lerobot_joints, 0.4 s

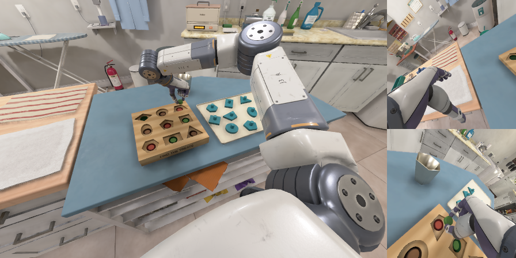R joints 112 31 -116 87 -99 104 -48, 599 -270 1032, 0 -4 -100, 13 -99 4, 10, tips 15 30 124, 15 66 125, 6 45 62, -10 42 56, -22 42 51. L joints 131 51 -95 104 -88 88 -127, 524 218 1253, 0 0 -100, -100 0 0, 96, tips 15 12 123, 21 -106 124, 4 -106 125, -13 -107 122, -28 -104 102. Torso joints 681. Base. Camera 118 -43 1392, 58 -37 -73, -53 -84 0
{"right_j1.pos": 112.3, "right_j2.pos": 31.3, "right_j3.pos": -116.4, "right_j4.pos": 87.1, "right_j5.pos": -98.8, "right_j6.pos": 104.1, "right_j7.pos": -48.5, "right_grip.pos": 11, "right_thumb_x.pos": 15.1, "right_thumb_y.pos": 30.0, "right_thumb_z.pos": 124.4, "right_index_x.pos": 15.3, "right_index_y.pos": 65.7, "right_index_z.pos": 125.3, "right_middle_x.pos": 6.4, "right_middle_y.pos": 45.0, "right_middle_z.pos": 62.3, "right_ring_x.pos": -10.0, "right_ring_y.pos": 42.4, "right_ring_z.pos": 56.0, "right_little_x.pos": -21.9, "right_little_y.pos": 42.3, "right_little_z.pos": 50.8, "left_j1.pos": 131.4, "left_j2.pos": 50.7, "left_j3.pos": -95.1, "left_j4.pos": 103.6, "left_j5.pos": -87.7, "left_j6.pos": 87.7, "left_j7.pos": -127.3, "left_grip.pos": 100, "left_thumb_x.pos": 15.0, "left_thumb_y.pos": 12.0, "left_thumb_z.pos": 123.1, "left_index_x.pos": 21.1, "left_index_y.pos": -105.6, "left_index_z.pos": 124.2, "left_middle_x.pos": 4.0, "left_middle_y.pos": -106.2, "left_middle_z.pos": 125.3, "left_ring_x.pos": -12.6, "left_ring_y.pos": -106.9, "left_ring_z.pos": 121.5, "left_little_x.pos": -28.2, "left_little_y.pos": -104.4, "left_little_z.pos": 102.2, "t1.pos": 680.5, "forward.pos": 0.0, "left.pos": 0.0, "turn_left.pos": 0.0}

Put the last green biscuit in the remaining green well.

{"right_j1.pos": 110.7, "right_j2.pos": 13.5, "right_j3.pos": -117.4, "right_j4.pos": 72.9, "right_j5.pos": -89.6, "right_j6.pos": 105.6, "right_j7.pos": -42.8, "right_grip.pos": 0, "right_thumb_x.pos": 15.8, "right_thumb_y.pos": 39.9, "right_thumb_z.pos": 122.1, "right_index_x.pos": 16.6, "right_index_y.pos": 55.4, "right_index_z.pos": 123.0, "right_middle_x.pos": 6.4, "right_middle_y.pos": 44.5, "right_middle_z.pos": 63.0, "right_ring_x.pos": -10.5, "right_ring_y.pos": 41.9, "right_ring_z.pos": 56.5, "right_little_x.pos": -21.4, "right_little_y.pos": 41.9, "right_little_z.pos": 51.2, "left_j1.pos": 131.4, "left_j2.pos": 50.7, "left_j3.pos": -95.1, "left_j4.pos": 103.4, "left_j5.pos": -87.6, "left_j6.pos": 87.8, "left_j7.pos": -127.3, "left_grip.pos": 100, "left_thumb_x.pos": 15.0, "left_thumb_y.pos": 12.0, "left_thumb_z.pos": 123.1, "left_index_x.pos": 21.1, "left_index_y.pos": -105.6, "left_index_z.pos": 124.2, "left_middle_x.pos": 4.0, "left_middle_y.pos": -106.2, "left_middle_z.pos": 125.3, "left_ring_x.pos": -12.6, "left_ring_y.pos": -106.9, "left_ring_z.pos": 121.5, "left_little_x.pos": -28.2, "left_little_y.pos": -104.4, "left_little_z.pos": 102.2, "t1.pos": 679.2, "forward.pos": 0.0, "left.pos": 0.0, "turn_left.pos": 0.0}
